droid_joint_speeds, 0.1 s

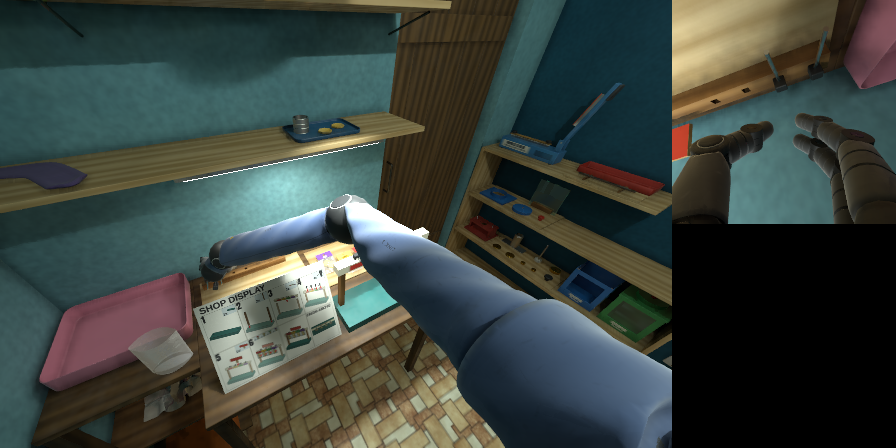R joints 77 -6 -114 65 -27 -43 63, 962 339 125, 75 24 -61, -6 95 31, 26, tips 0 -25 177, 15 24 178, -15 24 178. Torso joints 861. Base. Head -11 37. Camera 145 -16 910, 78 -15 -61, -18 -98 0

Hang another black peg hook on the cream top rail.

[-0.08, -0.07, -0.04, -0.14, 0.09, 0.03, -0.06, 0.83, 0.000, 0.000, 0.000, 0.000, 0.000, 0.000, 0.000, 0.000, 0.000, 0.001, 0.000, 0.000, 0.00, 0.00, 0.00]
